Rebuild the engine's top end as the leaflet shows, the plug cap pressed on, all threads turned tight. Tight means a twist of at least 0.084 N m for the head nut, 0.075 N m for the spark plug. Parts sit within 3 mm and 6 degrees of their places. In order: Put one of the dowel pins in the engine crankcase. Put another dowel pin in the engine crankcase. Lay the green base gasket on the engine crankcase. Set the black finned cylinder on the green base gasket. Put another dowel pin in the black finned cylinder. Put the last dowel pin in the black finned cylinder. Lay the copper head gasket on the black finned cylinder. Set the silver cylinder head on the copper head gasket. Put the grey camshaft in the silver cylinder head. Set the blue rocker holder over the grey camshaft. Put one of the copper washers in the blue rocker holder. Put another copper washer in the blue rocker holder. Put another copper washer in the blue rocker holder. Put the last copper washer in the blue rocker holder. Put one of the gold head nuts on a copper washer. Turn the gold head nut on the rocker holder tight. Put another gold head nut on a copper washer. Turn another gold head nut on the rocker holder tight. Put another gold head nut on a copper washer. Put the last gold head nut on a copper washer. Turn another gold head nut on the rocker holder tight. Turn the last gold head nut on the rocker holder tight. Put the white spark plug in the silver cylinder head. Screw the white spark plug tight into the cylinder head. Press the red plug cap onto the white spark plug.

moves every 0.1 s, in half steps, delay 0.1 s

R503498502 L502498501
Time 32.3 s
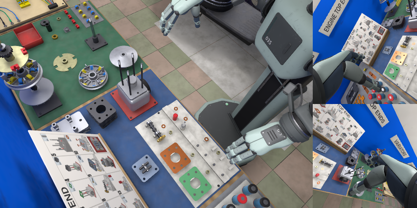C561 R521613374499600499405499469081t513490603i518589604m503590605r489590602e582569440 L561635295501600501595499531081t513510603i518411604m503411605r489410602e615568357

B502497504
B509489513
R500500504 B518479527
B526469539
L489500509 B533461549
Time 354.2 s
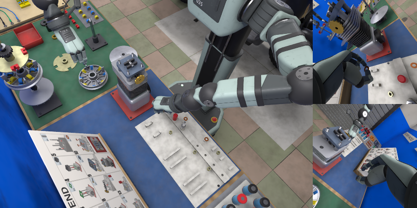C561 R442648373500600500560500420011t513523605i513556606m505537563r492533556e471593449 L512691350500600500592500460006t514475590i516449591m505463554r492465548e591605324

L486400522502500501500e505456512
L487410520e503462511
L488428519e494468511
L487452520e488476510
L484466526
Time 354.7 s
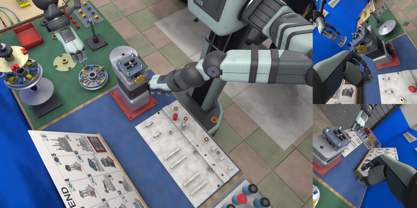C561 R442648373500600500560500420011t513523605i513556606m505537563r492533556e471592449 L508667355499600501592501460006t515475590i516450591m505462554r492465548e594593327

L478470534
L466464548
L455456565
L451454572
L458460564
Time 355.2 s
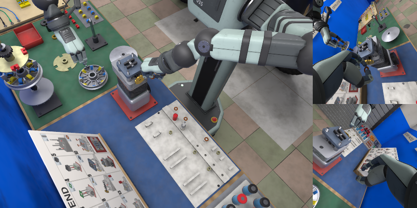C561 R442648373500600500560500420011t513523605i513556606m505537563r492533556e471593449 L501657366500600501592501460006t515475590i516450591m505462554r492465548e585585331

L467470550
L476484537
L474500536e458502512
L465514550
L462520557
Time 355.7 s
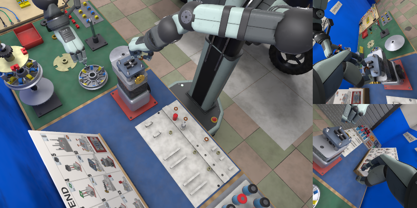C561 R442648373500600500560500420011t513523605i513556606m505537563r492533556e471592449 L491651379500600501592500460006t515475590i516450591m505462554r492465548e572580338

L462520555
L475514539
L493504519
hold
L504498500
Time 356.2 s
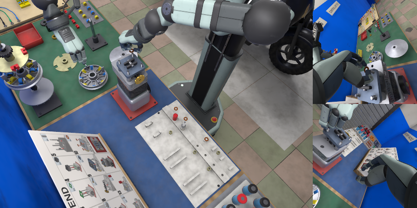C561 R442648373500600500560500420011t513523605i513556606m505537563r492533556e471592449 L483655390500600501592500460006t515475590i516450591m505462554r492465548e560580344

L503500499
L503506499
L504514500499502502500
L504518500
L505516498
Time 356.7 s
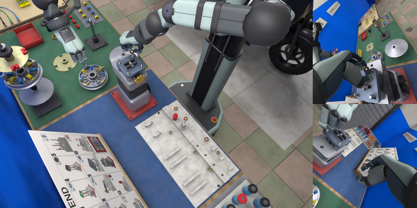C561 R442648373500600500560500420011t513523605i513556606m505537563r492533556e471592449 L483657390499600501591501460006t515475590i516450591m505462554r492465548e560581343

L504510500498500499500
hold
L502500501
hold
hold
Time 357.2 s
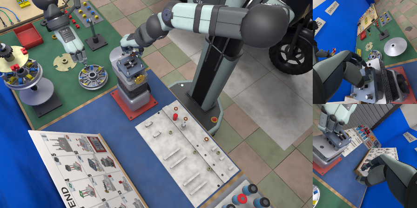C561 R442648373500600500560500420011t513523605i513556606m505537563r492533556e471592449 L484659389500600500591500459006t515475590i516450591m505462554r492465548e559582343

hold
hold
L504500500
hold
hold
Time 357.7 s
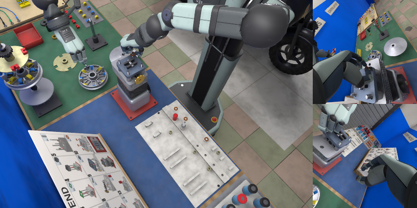C561 R442648373500600500560500420011t513523605i513556606m505537563r492533556e471592449 L484659389500600500591500459006t515475590i516450591m505462554r492465548e559582343

L504506500
L504512500
L503514499
L503512499
hold
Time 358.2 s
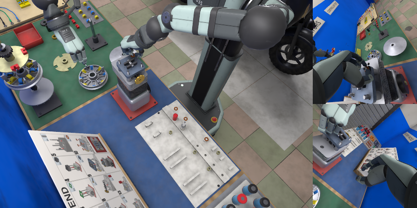C561 R442648373500600500560500420011t513523605i513556606m505537563r492533556e471592449 L484661389500600500591500459006t515475590i516450591m505462554r492465548e559583343

L504502502
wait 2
Lt500498499i500503498
Lt500499500i500501500
Lt500501500i500499500
hold
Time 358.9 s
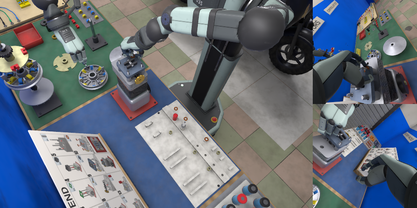C561 R442648373500600500560500420011t513523605i513556606m505537563r492533556e471592449 L484662389500600500591500459006t515475590i516450591m505462554r492465548e558583343

Lt500502500i500499500
Lt500502500i500498500
Lt500504500i500496500
Lt499505500i499492500m500501502r500501502
Lt499505500i499494500m500501504r500501504
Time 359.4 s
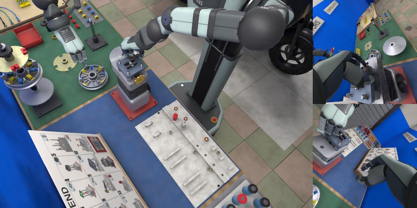C561 R442648373500600500560500420011t513523605i513556606m505537563r492533556e471592449 L484662389500600500591500459011t515478590i516446591m505462554r492465548e558583343

Lt499504501m500500505r500501505
L502496501t499502501m500500505r500501505
L502478501t499500501i499500501m500500504
L502458501t500499500i499500500r500500502
L504454500t500498500
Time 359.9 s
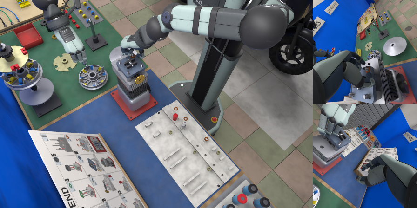C561 R442648373500600500560500420011t513523605i513556606m505537563r492533556e471592449 L484659389500600500591500459017t514482591i514441592m505463561r492467555e559583343

L510464498500502500500t501498500
L519480494500506500500t500498500
L529492488500510500500e524510479
L538504484500512500500
L544508480500514500500
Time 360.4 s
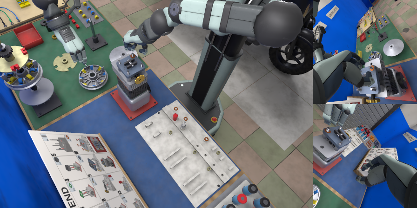C561 R442648373500600500560500420011t513523605i513556606m505537563r492533556e471592449 L488653387500600500589500455015t514480591i514441591m505463562r492466555e565580342

L544508480500514500500
L545510483500514500500
L548512482500516500500
L549514480500516500500
L543518482501514498500
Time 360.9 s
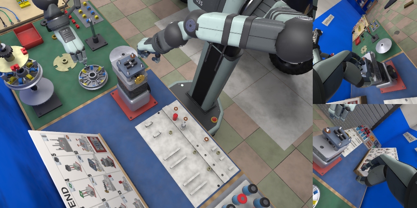C561 R442648373500600500560500420011t513523605i513556606m505537563r492533556e471592449 L500656382499600500582501443015t514480591i514441591m505463562r492466555e576583335

L532522485501510498500
L525528491500508500500
L524536492500508500500
L531556489500510500500
L541576483500514500500
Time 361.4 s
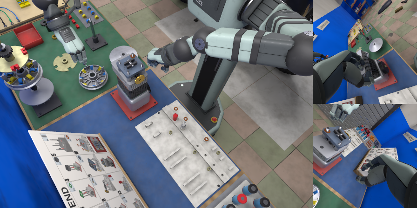C561 R442648373500600500560500420011t513523605i513556606m505537563r492533556e471592449 L508664378499600501576501435015t514480591i514441591m505463562r492466555e583588331

L547588479498516499500e516556474
L550592478498516499500
L551596479500516500500
L549594480500516500500
L549594480500516500500
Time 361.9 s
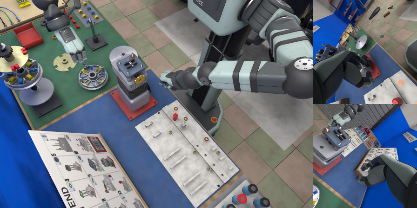C561 R442648373500600500560500420011t513523605i513556606m505537563r492533556e471592449 L521689372500600501566501425015t514480591i514441591m505463562r492466555e587602325

L549592480500516500500
L542576484500512500500
L531556489497510501500
L516530495
L506510501500502500500
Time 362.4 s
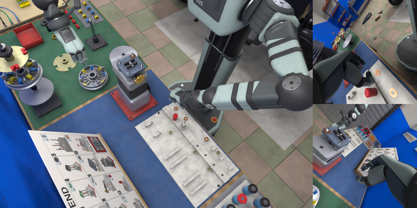C561 R442648373500600500560500420011t513523605i513556606m505537563r492533556e471592449 L531709367500600501557501418015t514480591i514441591m505463562r492466555e589613323

hold
hold
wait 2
L499498502
L498496504
hold
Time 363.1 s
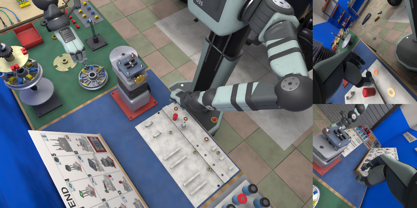C561 R442648373500600500560500420011t513523605i513556606m505537563r492533556e471592449 L531710367500600501556501417015t514480591i514441591m505463562r492466555e588613323

L501498503
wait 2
L498522504t500501500i500499500
L495544504498500499500e478534500
L495552504e472538501
L496546503t500501500
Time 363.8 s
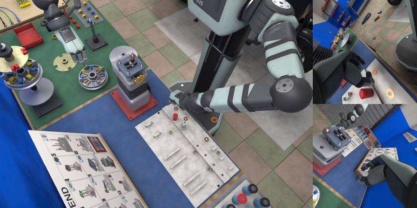C561 R442648373500600500560500420011t513523605i513556606m505537563r492533556e471593449 L530714368500600501556501417015t514480591i514441591m505463562r492466555e586617323

L499536502
L503528504
L503514504
hold
L502502501
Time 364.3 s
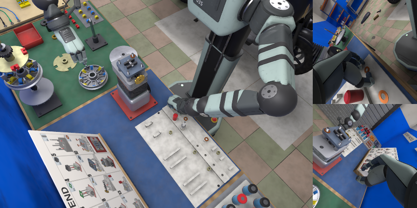C561 R442648373500600500560500420011t513523605i513556606m505537563r492533556e471592449 L529723368500600501556501417016t514481590i514441591m505463562r492466555e582622323

Li500499501
Lt501498500i500501501
Lt501495500i500504501
hold
Li500504501
Lt500498500i500504501
